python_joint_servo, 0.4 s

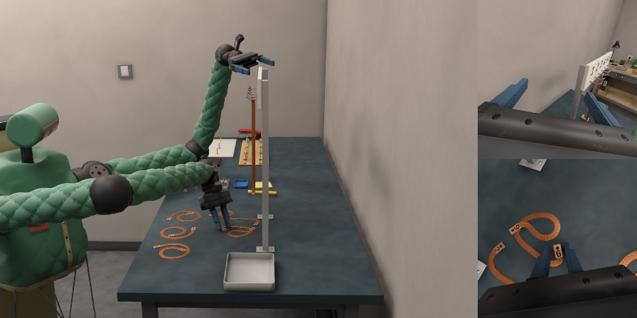R joints 107 -18 -95 87 -101 96 120, 583 426 16, 49 -15 -86, -28 -96 0, 27. L joints 43 86 21 100 -83 71 -8, 539 708 548, 97 -22 -15, -24 -95 -19, 110. Torso joints 382. Camera 1743 -918 790, -60 75 -28, 78 62 -2
right.servo_j([1.859, -0.314, -1.660, 1.525, -1.760, 1.682, 2.098])
right.gripper.move(0.027)
left.servo_j([0.748, 1.506, 0.363, 1.750, -1.455, 1.246, -0.142])
left.gripper.move(0.110)
torso.move(0.382)

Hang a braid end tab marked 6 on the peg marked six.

right.servo_j([1.859, -0.313, -1.663, 1.528, -1.766, 1.678, 2.103])
right.gripper.move(0.000)
